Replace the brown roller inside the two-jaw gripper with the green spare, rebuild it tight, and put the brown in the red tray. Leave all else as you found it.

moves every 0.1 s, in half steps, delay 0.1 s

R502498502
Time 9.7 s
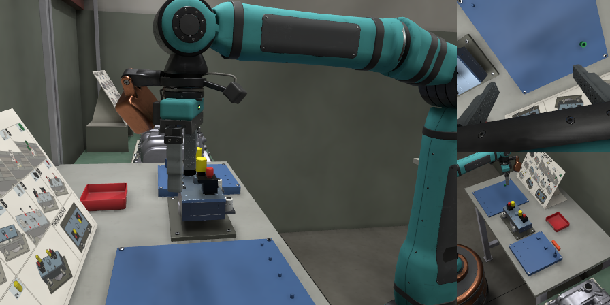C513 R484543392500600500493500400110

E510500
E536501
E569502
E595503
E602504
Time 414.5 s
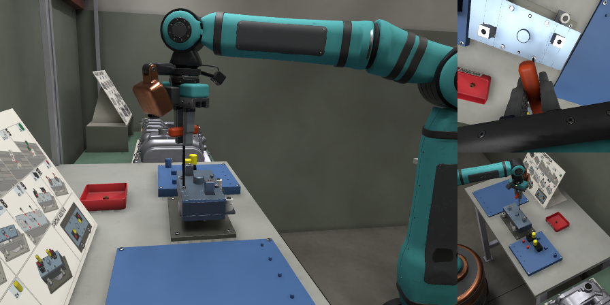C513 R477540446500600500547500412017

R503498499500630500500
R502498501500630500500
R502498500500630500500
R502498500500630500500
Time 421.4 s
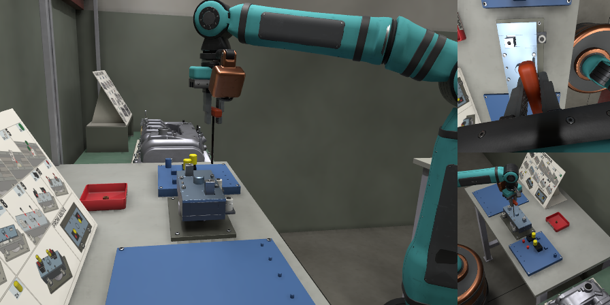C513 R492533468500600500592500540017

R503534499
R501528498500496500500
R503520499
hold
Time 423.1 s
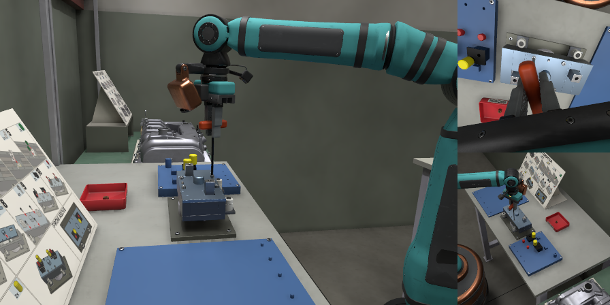C513 R492539468500600500541500409017

R503498499501636503500
R502498500500636502500
R502498500500636500500
R500498500500636500500
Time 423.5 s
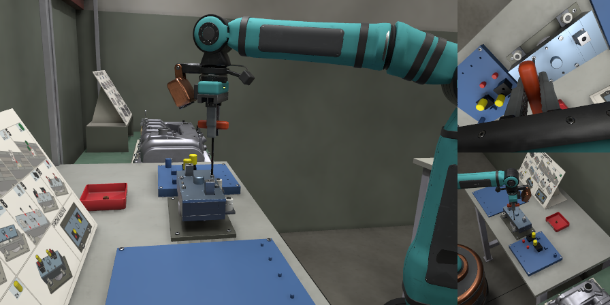C513 R492539468500600500459500409017

R502498499502634499500
R501498499501634501500
R503498500502636501500
R503498499500636500500
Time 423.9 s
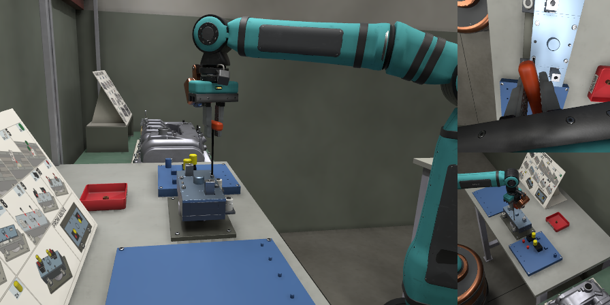C513 R492539468500600500402500479017

R502498500500636500500
R502498500500636500500
R502498500500636500500
R502498499500636500500
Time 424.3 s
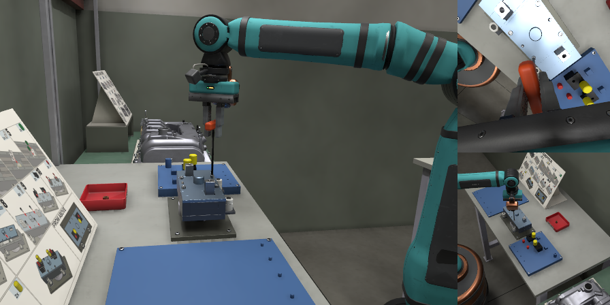C513 R492539468500600500419500558017

R502498499500634500500
R501498499500636500500
R503498499500632500500
R503494499500598500500
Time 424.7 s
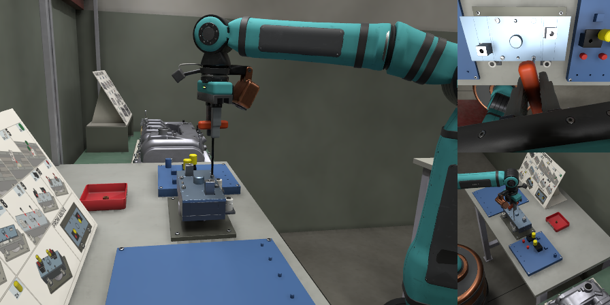C513 R492539468500600500478500598017

R502488500
R502486500500480500500
R502488500500422500500
R502494500500382500500
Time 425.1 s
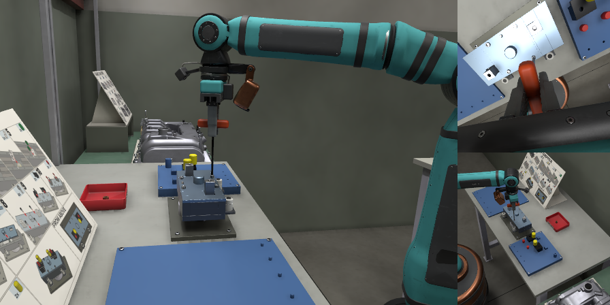C513 R492538468500600500500500600017

R500498500500368500500
R501498498500366500500
R501498498502366501500
R501498498502366501500
